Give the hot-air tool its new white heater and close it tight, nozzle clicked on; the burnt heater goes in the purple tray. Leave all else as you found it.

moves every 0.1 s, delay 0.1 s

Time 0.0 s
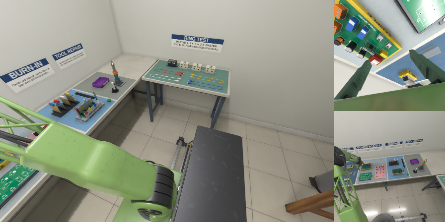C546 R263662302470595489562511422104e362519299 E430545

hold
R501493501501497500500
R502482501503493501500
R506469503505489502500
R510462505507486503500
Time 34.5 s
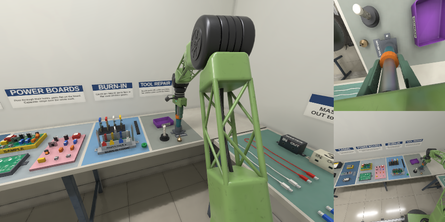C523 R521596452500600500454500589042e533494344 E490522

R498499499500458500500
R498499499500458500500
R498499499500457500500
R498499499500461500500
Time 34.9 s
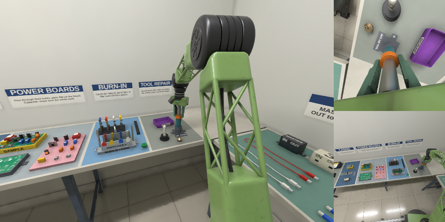C523 R521596452500600500411500546042e533494344 E490522

R498499499500476500500
hold
R498499499500498500500
hold
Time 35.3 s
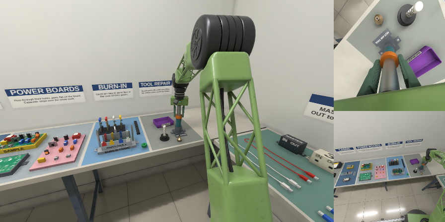C523 R521596452500600501401500511042e533494343 E490522

R500500500500500500500
hold
hold
hold
R500500500
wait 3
R500500500500500500510
R500500500500500500508
hold
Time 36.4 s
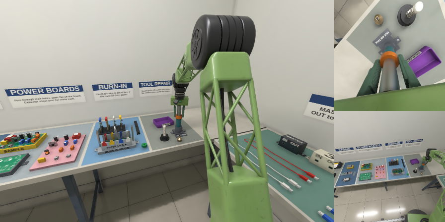C523 R521596452500600501401500511043e533494344 E490522

hold
hold
R500500500500512500500
R499499500500529500500
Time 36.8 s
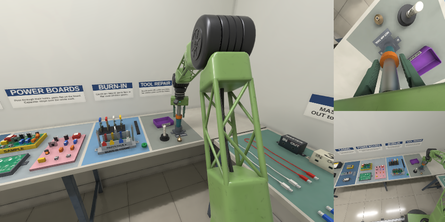C523 R521596452500600501401500512051e533494344 E490522

R499499499500539500500
R499500499500541500500
R500500500500541500500
R500500500499542500500
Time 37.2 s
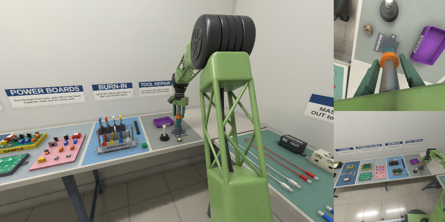C523 R520596452500600501423500563051e533494343 E490522

R500500500500542500500
R500500500500542500500
R500499500500542500500
R500500500500542500500
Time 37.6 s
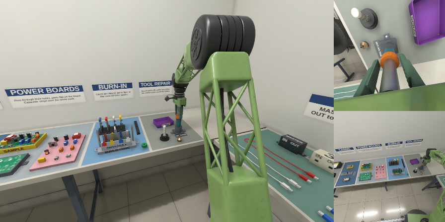C523 R520596452500600500474500597051e533494343 E490522

R500500500500541500500
R500500500500541500500
R500500500500542500500
R500500500500542500500
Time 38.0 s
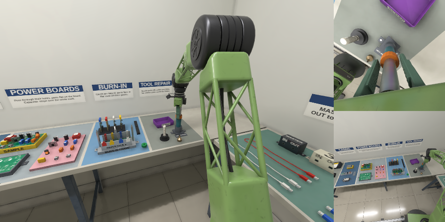C523 R520596452500600500534500594051e533494344 E490522

R500500500500542500500
R500500500500542500500
R500500500500542500500
R500500500500542500500
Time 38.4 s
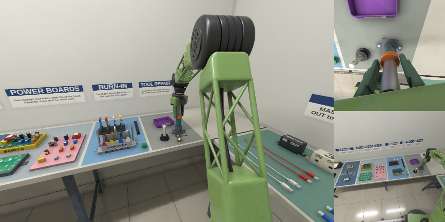C523 R520596452500600500583500556051e533494344 E490522

R500500500500541500500
R500500500500541500500
R500500500500542500500
R500500500500542500500
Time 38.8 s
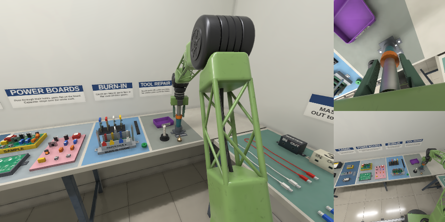C523 R520596452500600500600500498051e533494344 E490522

R500500500500542500500
R500500500500542500500
R500500500501542500500
R500500500501541500500
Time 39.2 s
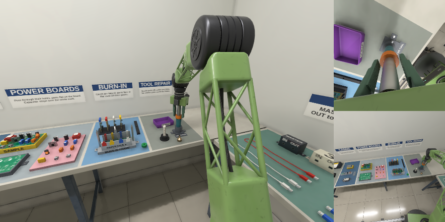C523 R520596452500600500580500440051e533494344 E490522

R500500500500541500500
R500500500500542500500
R500500500500542500500
R500500500500542500500
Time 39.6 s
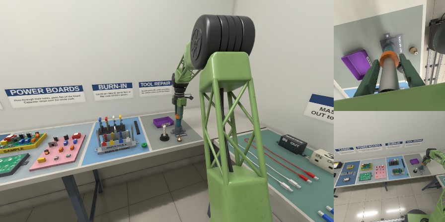C523 R520596452500600500531500405051e533494344 E490522

R500501500500542500500
R500500500500542500500
R500500500500541500500
R500500500500541500500
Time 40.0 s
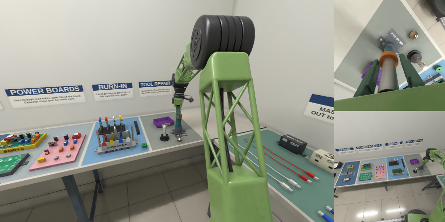C523 R520596452500600500469500405051e533494344 E490522

R500500500500542500500
R500500500500542500500
R500500500500542500500
R500500500501540500500
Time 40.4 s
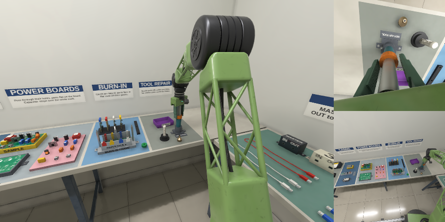C523 R520596452500600500420500440051e533494344 E490522

R500500500501526500500
R500500500500510500500
hold
R500500500500500500460
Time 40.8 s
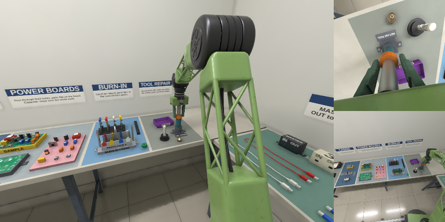C523 R520596452500600500405500468051e533494343 E490522

R500499500500500500460
R500500500500500500460
R499500500500499500490
R499500500500499500490
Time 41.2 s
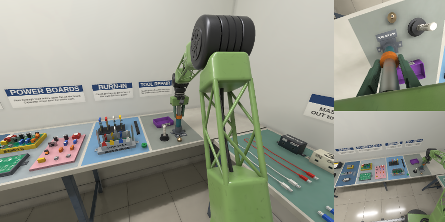C523 R521596452500600500405500468043e533494344 E490522

R499500500500500500490
R499499500500498500500
R499499500500484500500
R499499500500468500500
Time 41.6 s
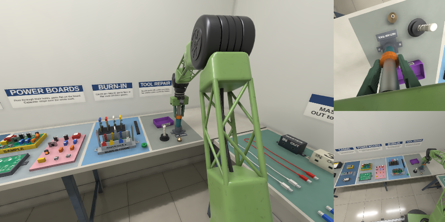C523 R521596452500600500407500464043e533494344 E490522

R499499500500460500500
R499499500500458500500
R499499500500457500500
R499499500500457500500
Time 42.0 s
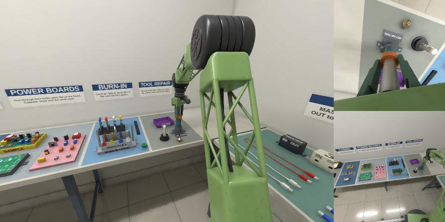C523 R521596452500600500441500419043e533494344 E490522

R499499500500458500500
R499499499500458500500
R498499499500457500500
R499499499500457500500
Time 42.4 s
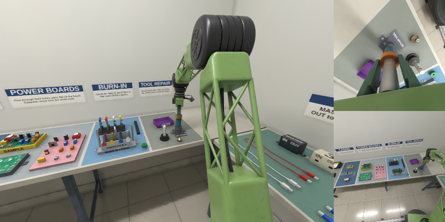C523 R521596452500600500498500400043e533494344 E490522

R499499499500457500500
R499499499500457500500
R499499499500457500500
R499499499500457500500
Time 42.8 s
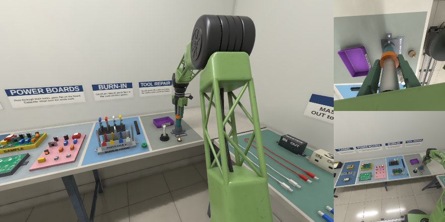C523 R521596452500600500557500418043e533494344 E490522

R499499499500458500500
R499499499500458500500
R499499499500457500500
R499499499500457500500
